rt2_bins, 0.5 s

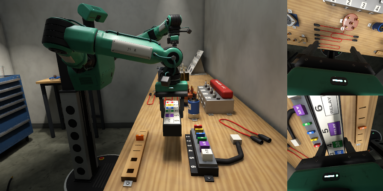R 569 -553 122, -1 0 -100, -100 0 1, 57. L 589 19 296, 0 0 -100, 0 -100 0, 110. Base. Camera 581 -1219 377, -16 95 -26, 99 15 -7

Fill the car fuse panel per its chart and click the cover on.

0 146 82 117 128 128 128 137 128 128 128 128 128 128 0 128 128 128
